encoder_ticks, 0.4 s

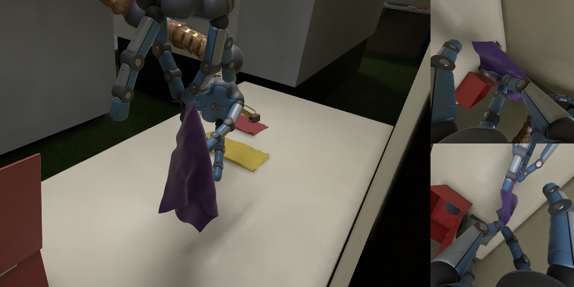R joints 4 86 -75 73 81 -103 75, 730 125 412, 0 0 -100, 99 -14 0, 0, tips 0 -8 180, 116 0 177, 0 10 179, -115 0 177. L joints 77 60 -96 95 -56 51 -2, 703 249 252, 32 -87 -36, 94 24 25, 0, tips 0 13 183, 116 0 177, -5 0 179, -115 0 177. Torso joints 453. Base. Camera 1001 -267 598, -40 77 -50, 85 51 9
2094,3025,1197,2876,2970,874,2901,0,0,-8,180,116,0,177,0,10,179,-115,0,177,2920,2725,954,3126,1409,2628,2028,0,0,13,183,116,0,177,-5,0,179,-115,0,177,453,0,0,2048

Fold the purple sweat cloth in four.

2097,3004,1193,2903,2960,879,2955,0,0,14,165,116,0,177,0,-22,156,-115,0,177,2901,2813,950,3125,1381,2687,2025,0,0,-19,163,116,0,177,0,32,157,-115,0,177,453,0,0,2048
